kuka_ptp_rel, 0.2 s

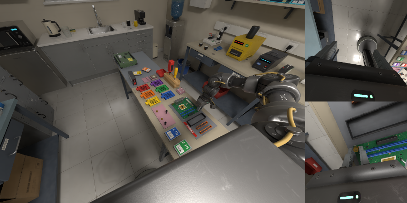R joints 63 70 -89 85 -65 -7 101, 420 -565 41, 0 0 -100, -3 100 0, 20. L joints -30 139 34 103 -72 38 136, 477 416 437, 0 0 -100, 0 -100 0, 110. Torso joints 874. Base. Camera 121 -30 706, 59 -25 -77, -39 -92 0

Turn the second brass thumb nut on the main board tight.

R: PTP_REL {A1 3.95, A2 -0.03, A3 -5.67, A4 0.42, A5 1.67, A6 1.25, A7 -22.70}
R: GRIP(29.0)
L: PTP_REL {A1 0.06, A2 0.14, A3 -0.02, A4 -0.20, A5 -0.09, A6 0.19, A7 -0.14}
SET_torso({t1 -1.4})
